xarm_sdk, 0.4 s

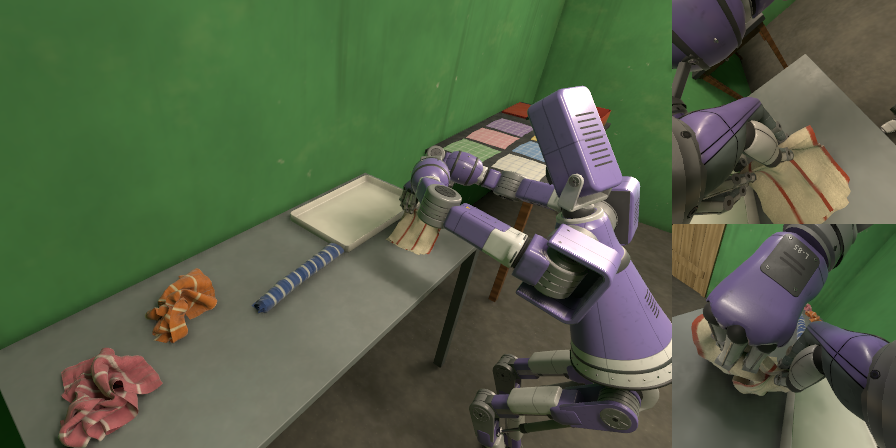R 614 -90 933, -1 26 -97, 0 97 26, 0, tips 15 36 125, 22 49 125, 4 50 126, -13 47 122. L 531 -99 934, 0 26 -97, 0 97 26, 0, tips 15 -37 125, 22 -50 126, 5 -50 126, -13 -47 121. Base. Camera 20 1061 1702, 53 -64 -56, -75 -66 5
right.set_servo_cartesian([614.2, -90.2, 932.6, 164.9, -0.6, -179.8])
right.set_gripper_position(0)
right.move_thumb(15.0, 36.1, 124.6)
right.move_index(21.8, 48.7, 125.2)
right.move_middle(4.1, 50.0, 125.6)
right.move_ring(-12.9, 47.1, 121.7)
left.set_servo_cartesian([530.8, -98.6, 933.7, 164.9, -0.2, -179.8])
left.set_gripper_position(0)
left.move_thumb(14.8, -37.3, 124.6)
left.move_index(21.6, -50.4, 125.7)
left.move_middle(5.3, -50.3, 125.5)
left.move_ring(-12.9, -47.4, 121.4)
base.move(0.0, 0.0, 0.0)

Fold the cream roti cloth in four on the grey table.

right.set_servo_cartesian([614.4, -121.0, 907.2, 164.9, -0.6, -179.8])
right.move_thumb(19.3, 70.5, 107.9)
right.move_index(18.5, 28.6, 114.9)
right.move_middle(4.5, 40.1, 120.1)
right.move_ring(-12.9, 47.7, 121.6)
left.set_servo_cartesian([530.5, -130.0, 907.8, 165.0, 0.0, -179.8])
left.move_thumb(19.3, -71.2, 108.0)
left.move_index(19.0, -31.6, 116.9)
left.move_middle(5.1, -40.4, 120.1)
left.move_ring(-12.8, -47.4, 121.2)
base.move(0.0, 0.1, 0.0)
